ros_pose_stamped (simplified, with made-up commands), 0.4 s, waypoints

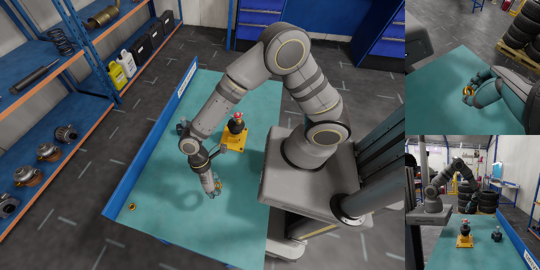R 312 175 117, -30 -36 -88, -23 92 -30, 20, tips 13 24 104, 18 56 105, 3 57 105. Base. Camera 266 417 747, 21 -55 -81, -95 -31 -4
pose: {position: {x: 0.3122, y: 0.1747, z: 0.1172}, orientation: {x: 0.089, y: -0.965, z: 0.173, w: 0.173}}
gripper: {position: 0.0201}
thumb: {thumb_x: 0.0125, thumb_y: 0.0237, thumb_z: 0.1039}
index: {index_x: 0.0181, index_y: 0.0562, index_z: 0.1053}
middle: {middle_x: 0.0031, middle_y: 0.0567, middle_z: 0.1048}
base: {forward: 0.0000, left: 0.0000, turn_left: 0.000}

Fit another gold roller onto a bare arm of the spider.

pose: {position: {x: 0.3443, y: 0.0994, z: 0.1570}, orientation: {x: -0.090, y: -0.906, z: 0.293, w: 0.292}}
gripper: {position: 0.0057}
thumb: {thumb_x: 0.0138, thumb_y: 0.0352, thumb_z: 0.1006}
index: {index_x: 0.0175, index_y: 0.0468, index_z: 0.1029}
middle: {middle_x: 0.0033, middle_y: 0.0533, middle_z: 0.1038}
base: {forward: 0.0001, left: 0.0001, turn_left: 0.000}
